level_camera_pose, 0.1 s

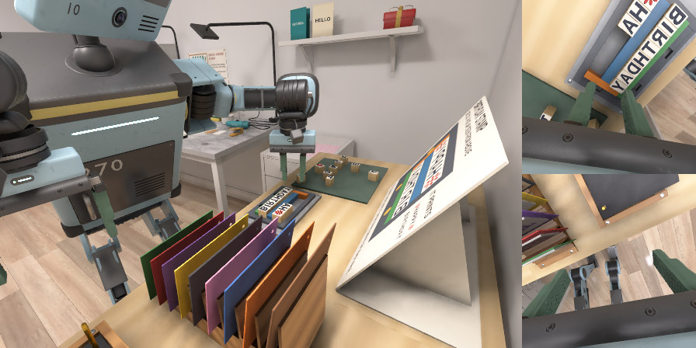R -278 205 259, 0 100 0, -74 0 -67, 110. L 67 287 610, 0 100 0, -97 0 24, 35. Base. Camera 366, -3 41 91, 100 7 0
R431551315500600500426500433110 L517572402500600500403500524035 B500500500

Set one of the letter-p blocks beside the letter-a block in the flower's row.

R430551315 L521572415499600501400499497035
